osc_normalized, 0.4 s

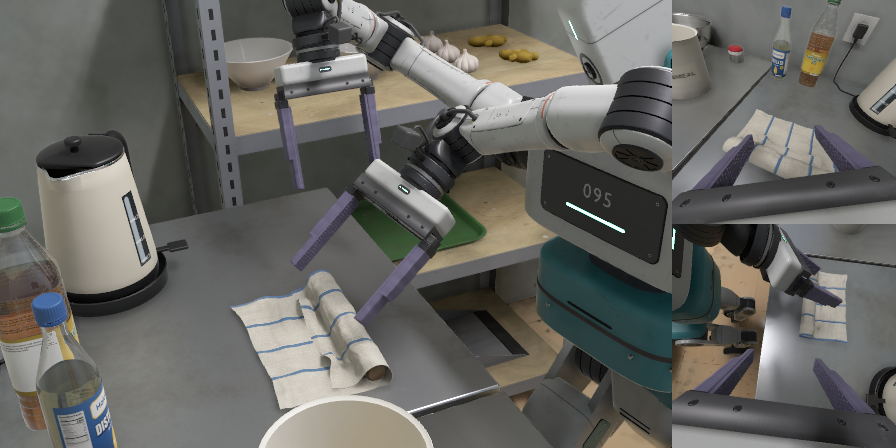R 359 -303 141, 8 33 -94, 97 -23 0, 110. L 482 -121 84, 80 -1 -60, 19 -95 26, 111. Base. Camera 913 643 651, -44 -76 -48, -85 52 -5

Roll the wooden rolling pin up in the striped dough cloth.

[0.000, 0.000, 0.000, 0.000, 0.000, 0.000, -0.71, -0.006, -0.006, -0.002, 0.027, -0.035, -0.031, -0.93, 0.000, 0.000, 0.000]
